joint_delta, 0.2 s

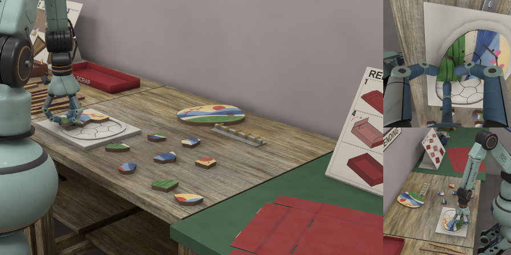R joints -42 29 128 -22 18 82, 261 252 37, 1 -2 -100, 94 -34 2, 32, tips 0 -25 133, 21 12 133, -20 11 133. Torso joints 277. Base. Camera -548 -1307 660, 60 72 -35, 77 -64 1

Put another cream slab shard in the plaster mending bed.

R500506501478491523485t500506497i492493494m509495495
